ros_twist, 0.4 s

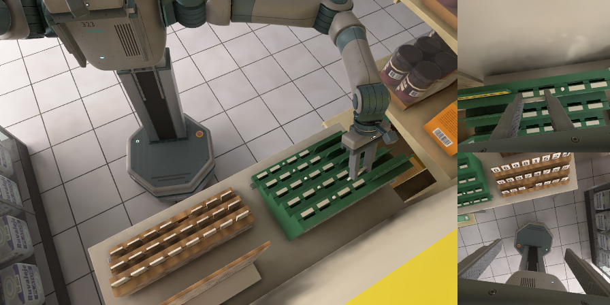R 358 54 643, 0 0 -100, 0 -100 0, 128. L 598 692 322, 41 15 -90, 35 -94 1, 43. Base. Camera 867 236 1150, -42 7 -90, 14 99 1

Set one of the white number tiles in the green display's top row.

right_twist: {linear: {x: 0.001, y: 0.000, z: 0.000}, angular: {x: 0.00, y: 0.00, z: 0.00}}
right_gripper: {position: 0.128}
left_twist: {linear: {x: 0.039, y: 0.051, z: -0.053}, angular: {x: 0.00, y: 0.00, z: 0.00}}
left_gripper: {position: 0.033}
cmd_vel: {linear: {x: 0.000, y: 0.000}, angular: {z: 0.000}}
